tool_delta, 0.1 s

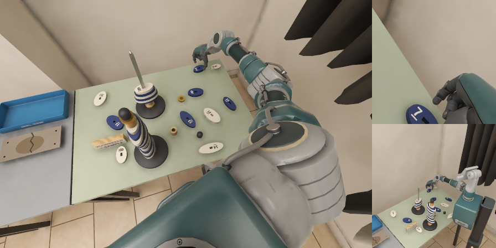R 75 607 680, -1 100 1, -68 -1 74, 36, tips 15 11 124, 15 82 125, 7 43 74, -10 40 66, -21 40 60. Base. Head -34 63. Camera 654, 0 89 45, 100 0 0

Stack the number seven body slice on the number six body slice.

R497503513500500500501t500499500i500500500m500500500r500500500l501500499 B500500500
